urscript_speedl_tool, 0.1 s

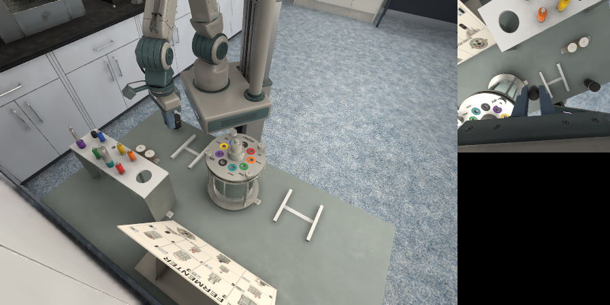R -172 514 542, -1 100 -1, -60 0 80, 17. Base. Camera 840, 2 77 64, 100 -3 0

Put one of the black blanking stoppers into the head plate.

speedl(in_tool([-0.195, -0.129, -0.013, 0.02, -0.03, 0.09]), a=5)
rq_move(255)
set_base([0.000, 0.000, 0.00])
